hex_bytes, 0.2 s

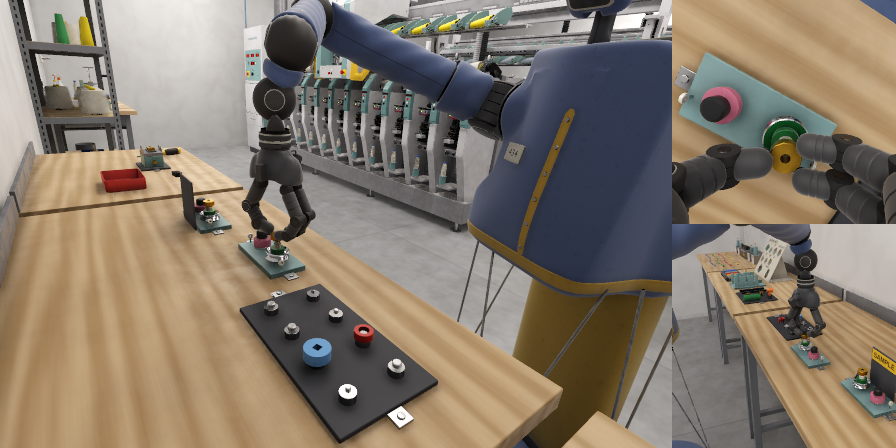R -108 295 697, 0 100 1, 87 0 -49, 16, tips 0 -21 159, 15 19 161, -15 18 160. Camera 365, 2 36 93, 100 -5 0

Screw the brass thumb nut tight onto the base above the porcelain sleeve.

80F80680C7FF801C93FD9800800800800800800800800800
